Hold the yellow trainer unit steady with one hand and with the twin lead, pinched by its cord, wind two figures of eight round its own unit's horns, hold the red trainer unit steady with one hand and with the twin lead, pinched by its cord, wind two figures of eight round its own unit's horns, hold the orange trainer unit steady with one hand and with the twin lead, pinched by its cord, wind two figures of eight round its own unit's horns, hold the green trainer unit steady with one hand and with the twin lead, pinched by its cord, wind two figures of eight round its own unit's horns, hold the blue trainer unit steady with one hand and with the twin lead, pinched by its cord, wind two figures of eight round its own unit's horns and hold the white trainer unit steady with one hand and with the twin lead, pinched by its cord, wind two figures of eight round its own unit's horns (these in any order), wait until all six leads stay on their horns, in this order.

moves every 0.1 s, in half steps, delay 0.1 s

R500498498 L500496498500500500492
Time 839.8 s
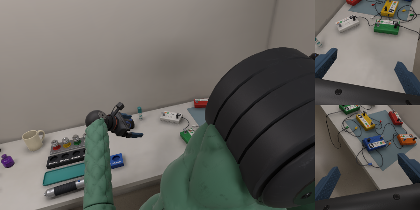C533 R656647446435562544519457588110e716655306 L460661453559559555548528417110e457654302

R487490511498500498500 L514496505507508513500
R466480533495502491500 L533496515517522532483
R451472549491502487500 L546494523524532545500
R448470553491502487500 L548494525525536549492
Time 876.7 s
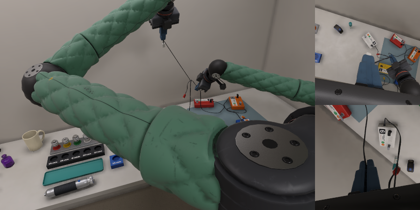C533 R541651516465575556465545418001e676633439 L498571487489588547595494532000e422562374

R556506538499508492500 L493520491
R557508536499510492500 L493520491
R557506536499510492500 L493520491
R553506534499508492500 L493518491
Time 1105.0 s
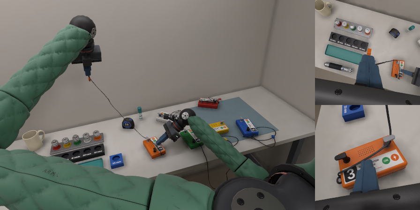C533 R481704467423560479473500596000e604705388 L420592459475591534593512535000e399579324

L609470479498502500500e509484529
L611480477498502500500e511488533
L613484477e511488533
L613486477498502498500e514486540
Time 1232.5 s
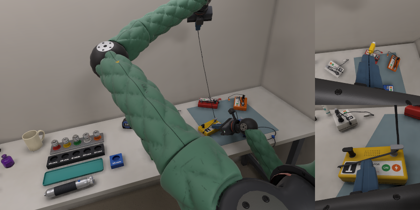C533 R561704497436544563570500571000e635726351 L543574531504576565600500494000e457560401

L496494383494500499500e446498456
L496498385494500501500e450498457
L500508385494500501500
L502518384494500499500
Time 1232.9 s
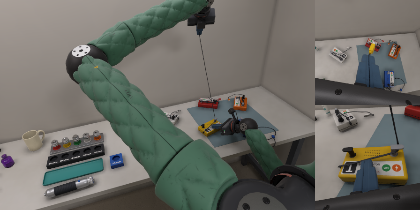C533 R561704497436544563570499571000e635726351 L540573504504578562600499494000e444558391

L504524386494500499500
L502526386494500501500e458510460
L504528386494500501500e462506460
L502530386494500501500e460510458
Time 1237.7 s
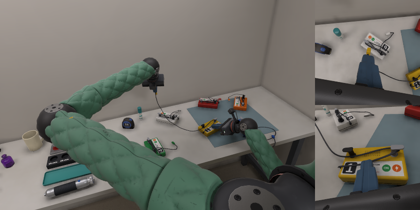C533 R561704497436544563570500571000e635726351 L483648515503586551600501493000e423593375

L526458597e574492582
L535448590
L541442589
L540444584
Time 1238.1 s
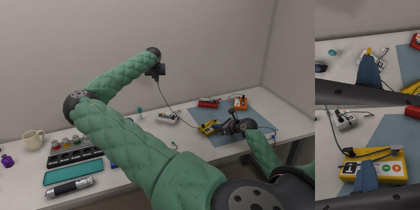C533 R561704497436544563570500571000e635726351 L486643533503586551600501493000e436590390

L533456570
L525464553
L517476530
hold
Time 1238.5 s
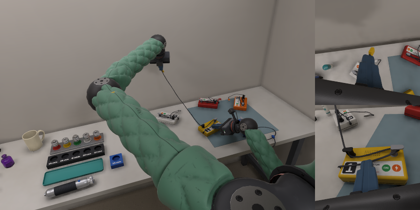C533 R561704497436544563570500571000e635726351 L493632551503586551600501493000e451588402

hold
hold
hold
hold
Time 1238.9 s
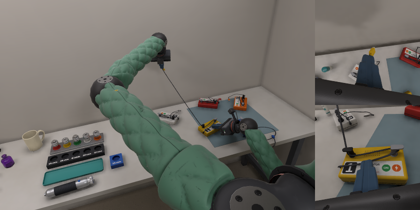C533 R561704497436544563570499571000e635726351 L494631552503586552600501493000e452587403

hold
hold
hold
hold
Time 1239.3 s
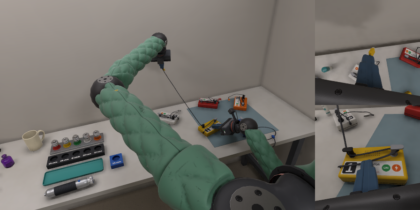C533 R561704497436544563570500571000e635726351 L494631552503586552600501493000e452587403

L527480487
L555460475500502500500e511478507
L576444468
L584440464
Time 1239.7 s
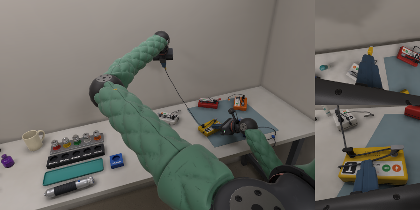C533 R561704497436544563570499571000e635726351 L497629551503586552600501493000e452584403

L588440463498502498500
L588438463
L590438463
L592440463e529466513
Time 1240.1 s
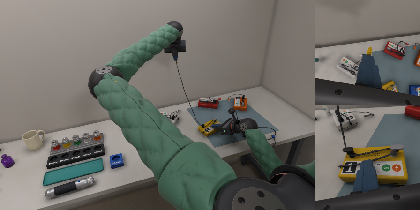C533 R561704497436544563570500571000e635726351 L516615542504586551600500491000e453578403

L598454462500502498500
L602468462
L604482464498502498500
L610484465e546492527
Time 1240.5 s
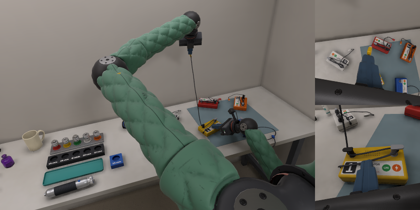C533 R561704497436544563570500571000e635726351 L533606535505586552600500491000e458571405

L608488467498502500500e549488527
L608488465e551490527
L606496463500502498500e549498527
L603506460e546504525
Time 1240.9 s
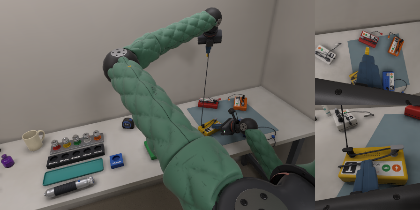C533 R561704497436544563570500571000e635726351 L559604527506586551599499490000e467567409

L599516458500502498500e546508525
L601524452498502498500e549512527
L599530454498502498500e548514525
L599532454
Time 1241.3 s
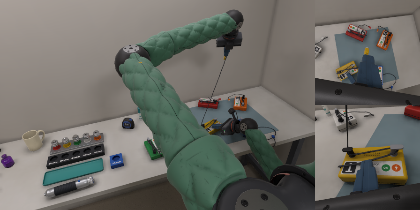C533 R561704497436544563570500571000e635726351 L580607518508586550599498489000e475567414

L597534456500502498500
L595538459
L593548473500502498500
L588558487e566532527
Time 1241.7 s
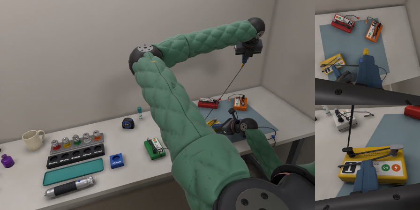C533 R561704497436544563570500571000e635726351 L600615509509586550599497487000e486569418

L583566494500502498500
L579572494
L575580494500502498500
L567584495
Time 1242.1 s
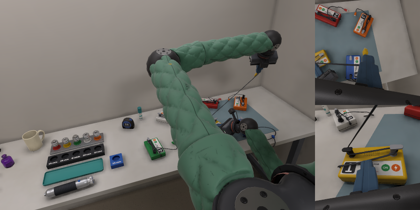C533 R561704497436544563570500571000e635726351 L618629507511586550599496486000e500576423

L557590494e557556516
L543594494500502498500e541556510
L524602496
L510606497
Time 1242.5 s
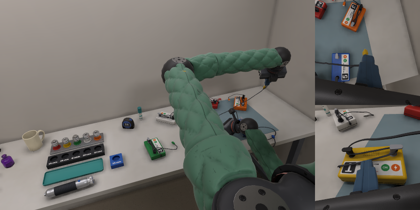C533 R561704497436544563570500571000e635726351 L630646506511586549599495486000e511586426

L502604498
L504600496
L504586496
L504566496e518540500
